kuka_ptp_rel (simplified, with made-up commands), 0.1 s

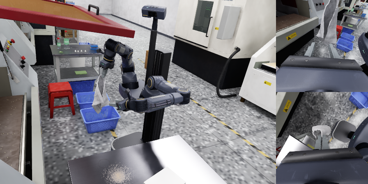R joints -57 68 -45 20 10 112 93, 489 140 1174, 13 -23 -97, -87 -50 0, 2. L joints 79 63 85 87 -12 68 -83, 490 295 1042, 26 -91 -32, -96 -28 0, 48. Torso joints 524. Camera 1095 1296 1686, -56 -71 -43, -81 58 9

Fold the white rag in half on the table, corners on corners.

R: GRIP(0.0)
